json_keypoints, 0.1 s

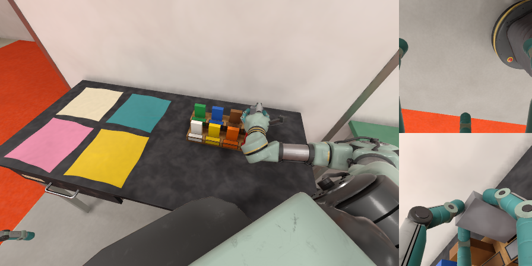R 459 -506 975, 73 -67 -13, -13 5 -99, 36, tips 0 -10 147, 31 15 149, -31 15 149. L 378 379 952, 0 0 -100, 0 -100 0, 142, tips 0 82 147, 71 -41 147, -71 -41 147. Base. Head -28 49. Camera 93 -37 1449, 58 -31 -75, -48 -88 0
{"right": {"points": [372.0, -425.1, 991.1, 462.8, -507.5, 1003.2, 455.4, -504.7, 947.4], "thumb": [0.0, -10.2, 146.6], "index": [30.7, 15.2, 148.8], "middle": [-30.6, 15.1, 148.7]}, "left": {"points": [377.7, 379.2, 1071.5, 377.9, 297.6, 951.8, 377.9, 459.7, 951.2], "thumb": [0.0, 82.0, 146.6], "index": [71.1, -41.0, 146.5], "middle": [-71.1, -41.1, 146.5]}, "base": [0.0, 0.0, 0.000], "head": [-0.497, 0.849]}

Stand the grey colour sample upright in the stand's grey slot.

{"right": {"points": [371.3, -425.0, 985.0, 461.8, -506.2, 992.9, 457.0, -504.9, 951.8], "thumb": [0.0, -10.0, 146.5], "index": [19.7, 13.3, 146.6], "middle": [-20.4, 12.2, 146.4]}, "left": {"points": [377.7, 379.3, 1071.4, 378.0, 297.8, 951.8, 377.9, 459.9, 951.1]}}
